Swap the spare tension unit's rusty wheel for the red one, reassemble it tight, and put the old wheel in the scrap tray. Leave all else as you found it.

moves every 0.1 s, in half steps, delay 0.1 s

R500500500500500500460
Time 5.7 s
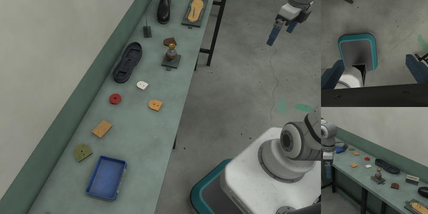C556 R609623415500600500579500561110e609544325

R495500502500502500460
R485502504500504500460
R466504511500510500460
R446506518500516500460
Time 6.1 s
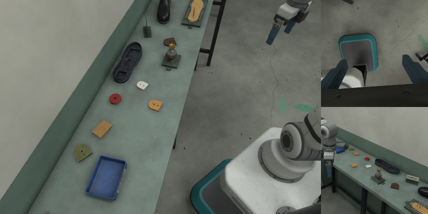C556 R607624416500600500580500560093e609544325

R423508525500524500460
R406510530500530500464
R395512534500532500500
R390512536500534500500
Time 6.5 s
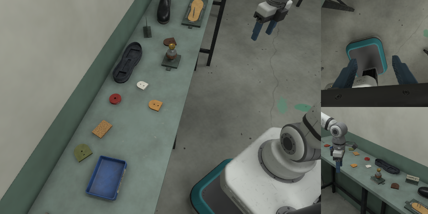C556 R591625421500600500590500545057e607544331

R388512535502534501500
R388512535502534501500
R390512534501534503500
R390512536499536502500
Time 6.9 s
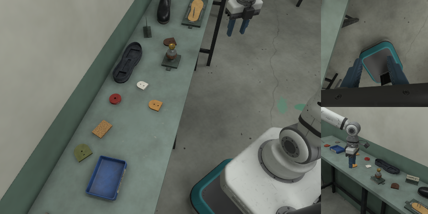C556 R569628428501600501597499522044e601546342

R390512536499536502500
R388512535500534500500
R388512535502534501500
R388512535502534501500
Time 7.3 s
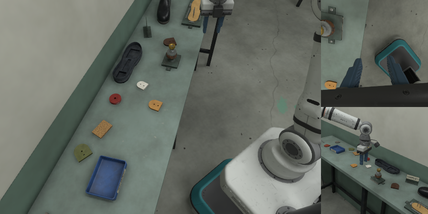C556 R547630435501600500600499498044e591551354

R390514536501536503500
R392516535499536502500
R405522532499536502500
R419530525502536501500
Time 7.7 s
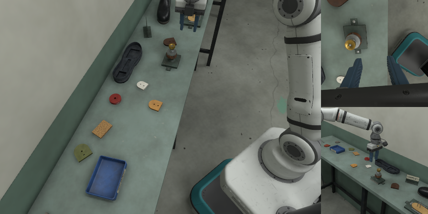C556 R525633442500600499596500474044e578560366

R442534518502536501500
R463536510502532501500
R482532505500526500500
R495524502500518500500
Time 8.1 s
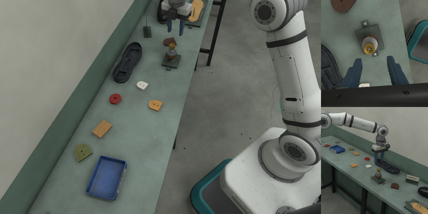C556 R514639446500600500589500454044e570568373

R497512501
hold
R500500500
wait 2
R500508500
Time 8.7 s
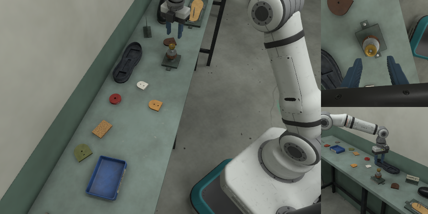C556 R513642446500600500585500447044e569569373

R497520501
R492542503
R489558504
R490566502
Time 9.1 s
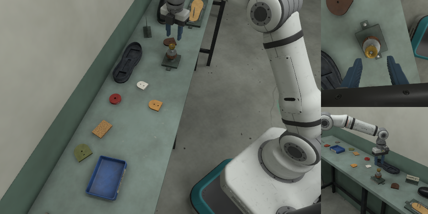C556 R513646446500600500585500447044e568570374

R495560502
R497544501
R500528500
hold
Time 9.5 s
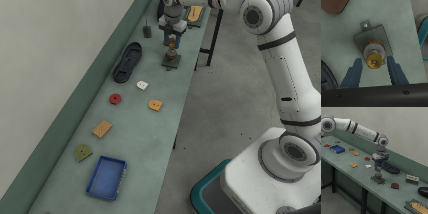C556 R511658447500600500585499447044e565573377

R500502500
hold
hold
hold
R500500500500512500492
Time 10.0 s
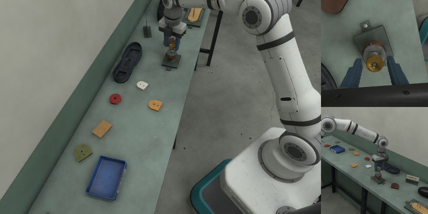C556 R511660447500600500585500447044e565574377

R500500500500528500500
R500500500502556501500
R500498500502580501500
R501498498500594500500
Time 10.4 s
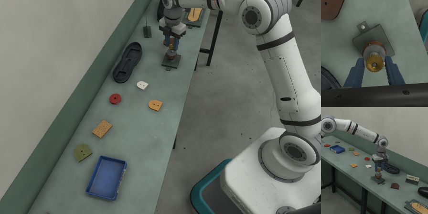C556 R511660447500600500577500437036e565574377

R502500501500588500482
R502500501500548500500
R503500499500498500500
R501500498500444500500
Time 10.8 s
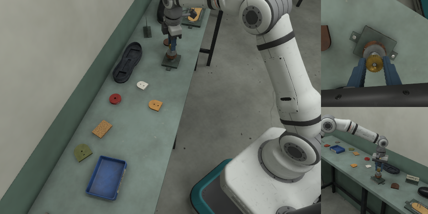C556 R511660447500600500528500404029e565574377

R501500498500406500500
R499500497500388500500
R501500498498384499500
R501500498498382499500
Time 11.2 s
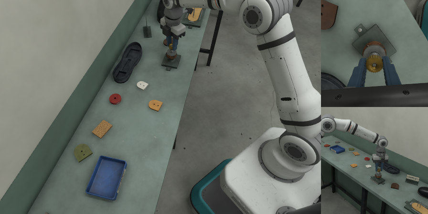C556 R511660447500600501572500431028e565573377

R501500498498382499500
R500500500498384499500
R500500500498384499500
R498500499498384499500
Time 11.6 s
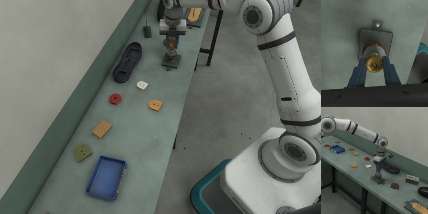C556 R511660447500600500600500495027e566573377

R498500499498384499500
R498500499500384500500
R498500499500382500500
R498500499500382500500
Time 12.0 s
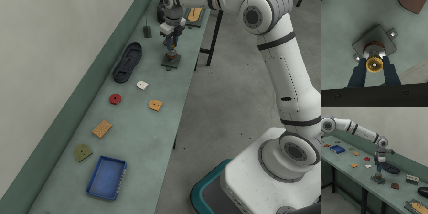C556 R511660447500600500566500575027e565574377

R498500499500384500500
R498500499500384500500
R499500497500384500500
R499498497500384500500
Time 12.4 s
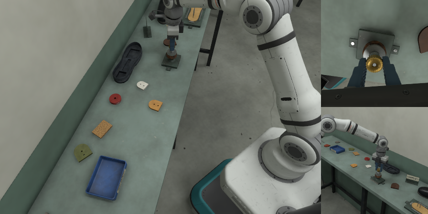C556 R511660447500600500491500600027e565574377

R499498497498384499500
R499498497498384499500
R499498497500384500500
R499498497500382500500
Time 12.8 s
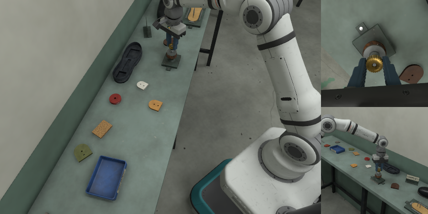C556 R511660447500600500422500563027e565573377

R499498497498382499500
R499498497498384499500
R499498497498392499500
R499498497500428500500
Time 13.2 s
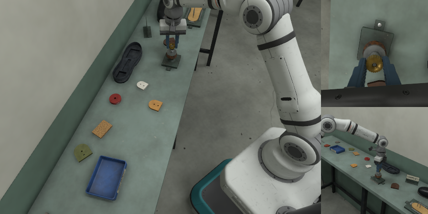C556 R511660447500600500401500487027e565573377

hold
hold
R499500497500500500500
hold
hold
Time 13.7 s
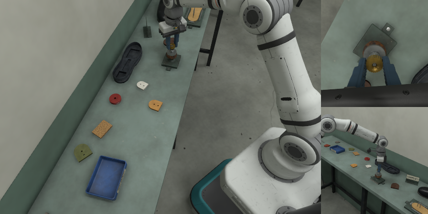C556 R511660447500600500410500457027e566573377

R499500497500512500510
R499500497500528500508
R499500497500564500500
R500498500500596500500
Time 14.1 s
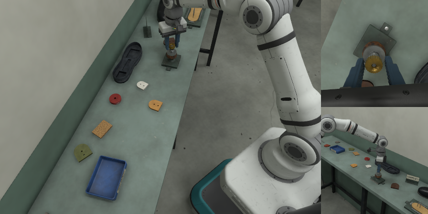C556 R511660447500600500405500468035e565573377

R502498501500616500500
R502500501500618500500
R500500500500618500500
R500500500500620500500
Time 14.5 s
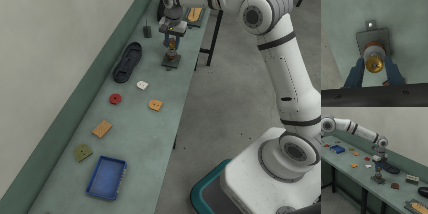C556 R511660447500600500406500535035e566573377

R500498500500620500500
R500500500500618500500
R500500500500618500500
R500500500500618500500
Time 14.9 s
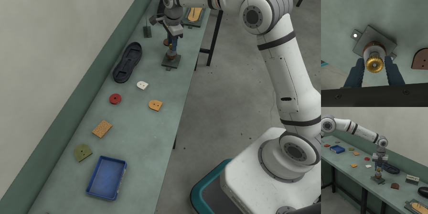C556 R511660447499600500471500596035e565573377

R501500498500620500500
R501500498500620500500
R500500500500618500500
R500498500500618500500
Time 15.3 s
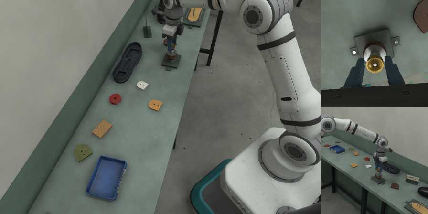C556 R511660447499600500551500586035e566573377

R500500500500618500500
R500500500500618500500
R500500500500618500500
R500498500500620500500
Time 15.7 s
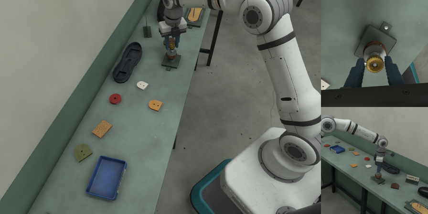C556 R511660447500600500598500522035e565574377

R501498498500620500500
R500500500500618500500
R500500500500618500500
R500500500500618500500
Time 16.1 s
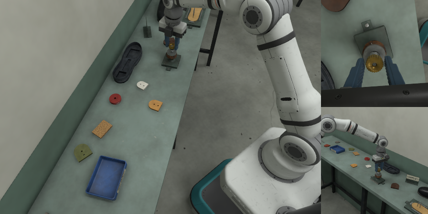C556 R511660447500600500582500443035e565574377

R500500500500620500500
R500500500500620500500
R500500500500618500500
R500500500501618498500
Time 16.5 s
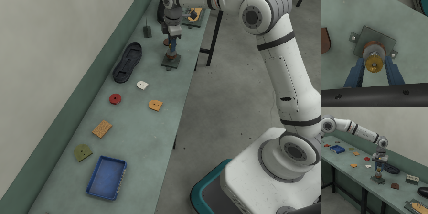C556 R511660447500600500524500403035e565574377

R501500498501618498500
R500500500502610501484
R500498500502562501500
R502498501500504500500
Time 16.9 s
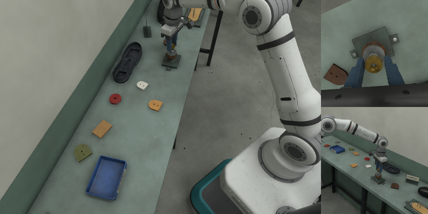C556 R511660447500600500447500415035e565574377

R499500497500444500500
R501500498500404500500
R501500498498384499500
R501498498498380499500
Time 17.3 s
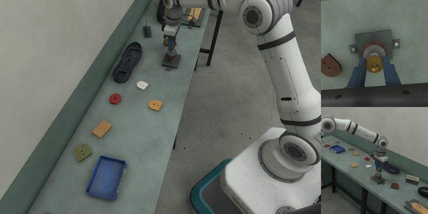C556 R511660447500600500479500402028e565573377

R501498498500382500500
R501498498500382500500
R501498498498382499500
R501498498498380499500
